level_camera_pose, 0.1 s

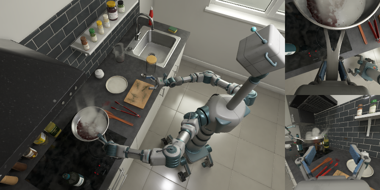R 47 1109 798, -94 -26 -20, -21 -1 98, 96. L -232 1155 322, -35 86 37, 73 0 68, 5. Base. Camera 1397, 1 85 52, 100 -1 0
R512777449406474480479499598096 L442789330465586537573500568005 B500500500

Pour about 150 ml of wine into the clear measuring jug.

R512777450406473480479499598096 L442787331462583541573500568000 B470521506
